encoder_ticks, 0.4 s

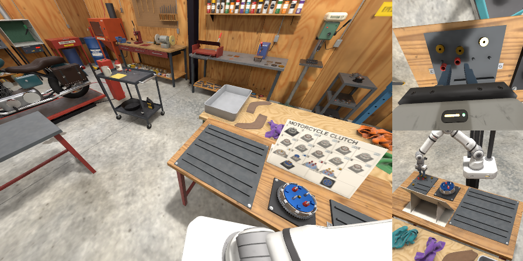R joints 79 40 99 0 41 -56, 167 -546 916, 0 0 -100, 38 92 0, 31. Torso joints 546. Base. Camera 5 164 1584, 73 12 -68, 17 -99 0
2945,2508,3176,2046,2510,1408,31,546,0,0,2048

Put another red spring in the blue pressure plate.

2944,2520,3177,2044,2496,1410,31,546,0,0,2048
